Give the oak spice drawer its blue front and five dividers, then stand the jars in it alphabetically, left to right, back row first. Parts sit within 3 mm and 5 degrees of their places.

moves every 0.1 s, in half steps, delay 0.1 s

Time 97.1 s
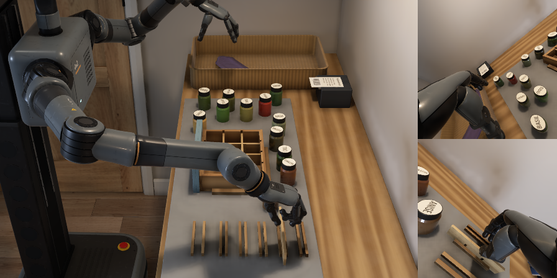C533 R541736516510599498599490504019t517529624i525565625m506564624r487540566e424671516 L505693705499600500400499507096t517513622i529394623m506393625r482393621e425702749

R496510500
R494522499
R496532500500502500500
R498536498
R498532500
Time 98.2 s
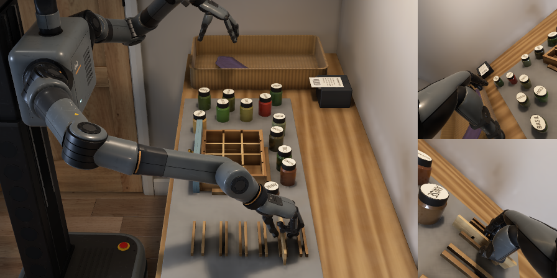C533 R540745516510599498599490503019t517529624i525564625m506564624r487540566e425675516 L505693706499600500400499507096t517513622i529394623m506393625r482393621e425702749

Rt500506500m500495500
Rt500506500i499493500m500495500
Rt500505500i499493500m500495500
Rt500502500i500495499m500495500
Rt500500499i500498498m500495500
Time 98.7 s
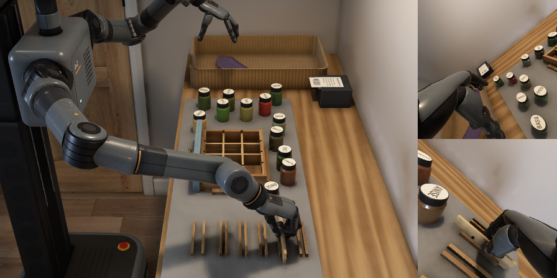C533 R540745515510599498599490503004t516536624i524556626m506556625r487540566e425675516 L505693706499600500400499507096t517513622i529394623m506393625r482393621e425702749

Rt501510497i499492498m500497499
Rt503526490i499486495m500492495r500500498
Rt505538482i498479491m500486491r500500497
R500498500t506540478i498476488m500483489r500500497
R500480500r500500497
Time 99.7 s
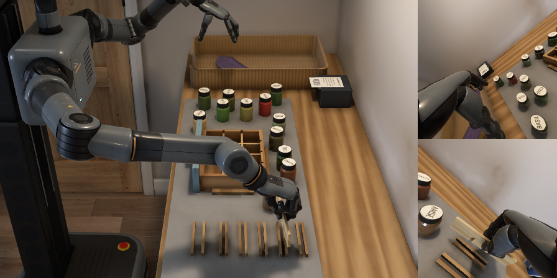C533 R539729517510599498599490506000t515539623i524554626m506555624r487541560e423668515 L505693706499600500400499507096t517513622i529394623m506393625r482393621e425702749

R481454553495468506500
R479480556497464506500r500501498
R477496556495462506500
R477502556495464506500
R477506556495464506500
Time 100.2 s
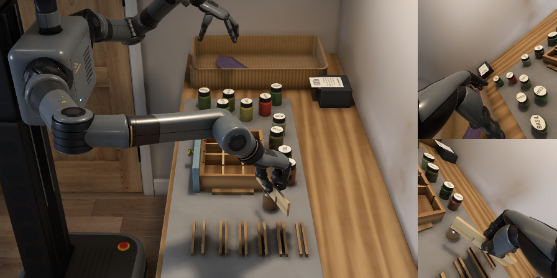C533 R534720532506600496592496538000t515539623i524554626m506555624r486542556e421664514 L505693705499600500400499507096t517513622i529394623m506393625r482393621e425702749

R479508556495464506500
R479506556495464506500
R477506556495464508500e513500507
R477504556497464506500e519496510
R479504556497464506500
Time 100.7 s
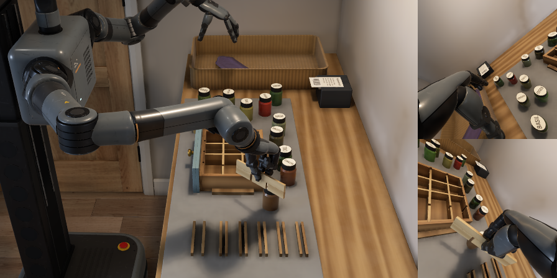C533 R527722547502600494574503567000t515539623i524554626m506555624r486542556e423665515 L505693705499600501400499507096t517513622i529394623m506393625r482393621e425702749

R479506556495464506500
R479504556495464506500
R477506556495464506500
R477504556495464506500
R477506556495464506500
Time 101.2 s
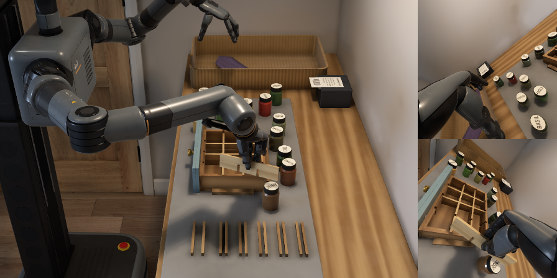C533 R521724563500599490546509588000t515539623i524554626m506555624r486542556e428666518 L505693705499600500400499507096t517513622i529394623m506393625r482393621e425702749

R477506556495464506500
R477506556495464506500
R477506556495466506500
R477506554495466506500e530498525
R480506550495468506500e528500525
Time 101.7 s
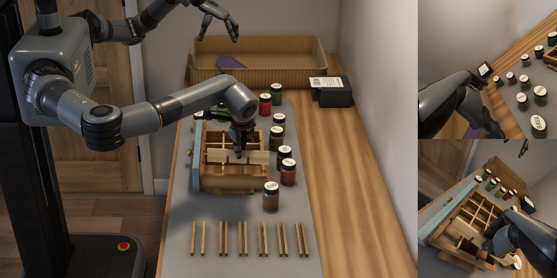C533 R515726578499599485513515598000t515539623i524554626m506555624r486542556e435668523 L505693705499600501400499507096t517513622i529394623m506393625r482393621e425702749

R485510537498476504500
R490516523500486502500
R495512510500494502500
hold
Rt509538479i498476488m500482489
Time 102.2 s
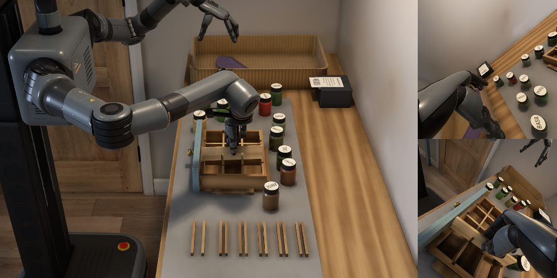C533 R512729585499599483497517599000t515539623i524554626m506555624r486542556e440670528 L505693705499600500400499507096t517513622i529394623m506393625r482393621e425702749

R500498500
hold
hold
hold
R500502500500504500500
R502504500500508500500
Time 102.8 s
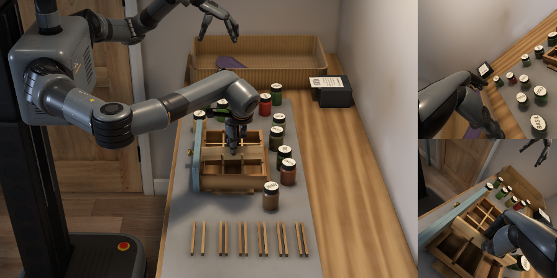C533 R512728585498599483497517599000t516539624i524554626m506554624r486542556e440670528 L505693705499600500400499507096t517513622i529394623m506393625r482393621e425702749

R502504500500510500500
R500504498500508498500
R500506498
R500508500500502500500
R500510502
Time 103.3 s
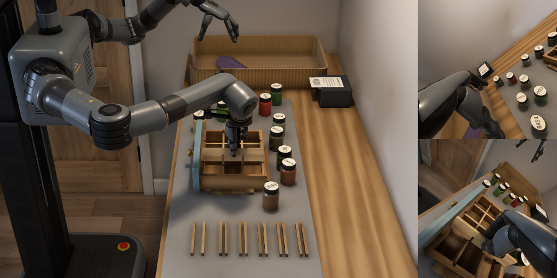C533 R513730585498599484504517599000t516539624i524554626m506554624r486542556e439670527 L505693705499600500400499507096t517513622i529394623m506393625r482393621e425702749

R500510502
R500506504
R499502506502500500500
R500500500514500499500
R501500490526500498500
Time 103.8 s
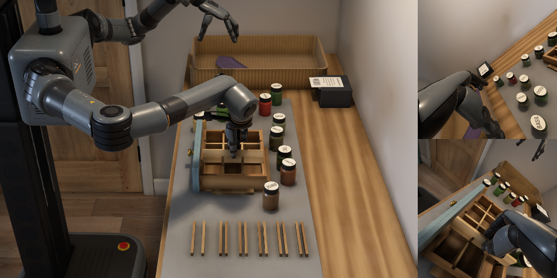C533 R513732586498599485504515599000t516539624i524554626m506554624r486542556e440671527 L505693706499600500400499507096t517513622i529394623m506393625r482393621e425702749

R499502484532500499500
R499504484532500499500
R501508488520500498500
R500508496
R500506500
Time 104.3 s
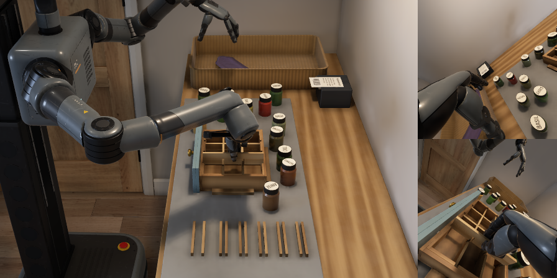C533 R513733584500600509504491600000t516539624i524554626m506555624r486542556e435676523 L505693705499600500400499507096t517513622i529394623m506393625r482393621e425702749

hold
R500500498
hold
hold
R500500500
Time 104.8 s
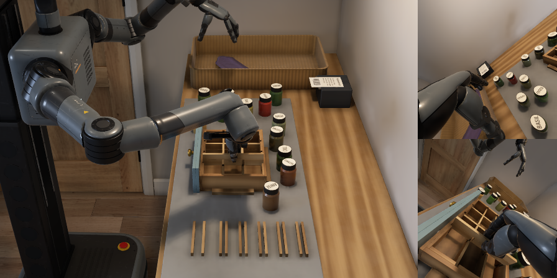C533 R513733584499600509504491600000t516539624i524554626m506555624r486542556e435677523 L505693706499600500400499507096t517513622i529394623m506393625r482393621e425702749

R498504500e502492500
R498510500498500500500
R500510500
R500510500
R500512500
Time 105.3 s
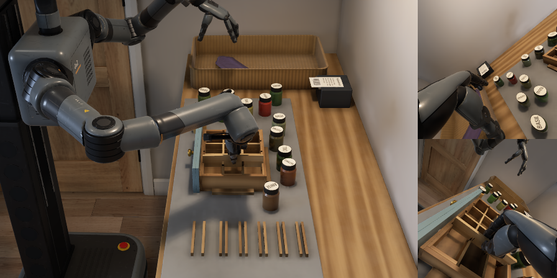C533 R513735584500600508504492600000t516539624i524554626m506554624r486542556e435676523 L505693706499600500400499507096t517513622i529394623m506393625r482393621e425702749

R500512500
R498512500
R498512500
R500510500
R500510500
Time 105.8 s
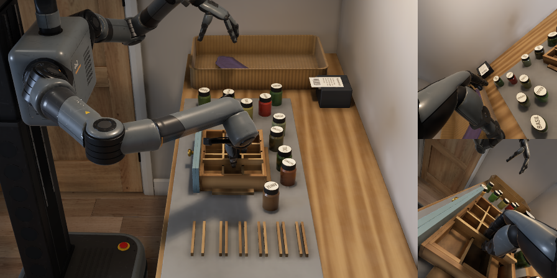C533 R513739584500600508504492600000t516539624i524554626m506554624r486542556e435677523 L505693706499600500400499507096t517513622i529394623m506393625r482393621e425702749

R500512500
R500512500
R500510498
R500510498
R500510500
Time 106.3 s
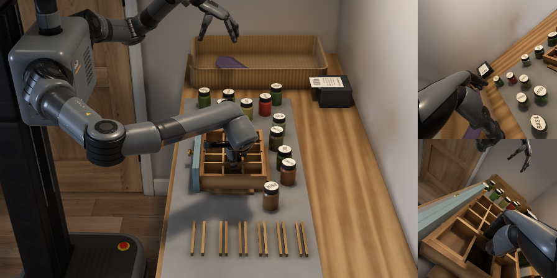C533 R513742584499600508504492600000t516539624i524554626m506555624r486542556e435679524 L505693706499600500400499507096t517513622i529394623m506393625r482393621e425702749

R500512500
R500512500
R498510500
hold
hold
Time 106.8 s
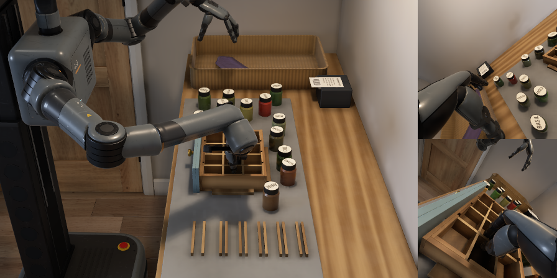C533 R513744584500600508504492600000t516539624i524554626m506554624r486542556e436680524 L505693706499600500400499507096t517513622i529394623m506393625r482393621e425702749

hold
Rt506526489i499484493m500488493
R500502498t501506498i500496499m500497499
Rt500499500i500501500m500501500
R500500500t500499500i500501500m500501500
R500496500t500499500i500501500m500501500
R500488500t500498500i500502500m500502500
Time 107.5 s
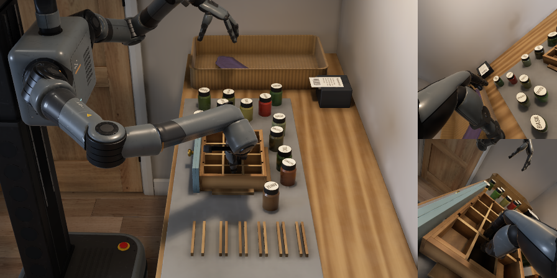C533 R513744584500600508504492600004t516536624i524556626m506556625r486542556e436680524 L505693706499600500400499507096t517513622i529394623m506393625r482393621e425702749

R500474500t500494500i501508499m500507500r500499503
R498458500t501492499i501511499m500509499r500499505
R500436500t501495500i501506499m500505500r500500506
R505420494498504500500m500501500r500499506e497460494
R518440475498516502500i500498500r500499505
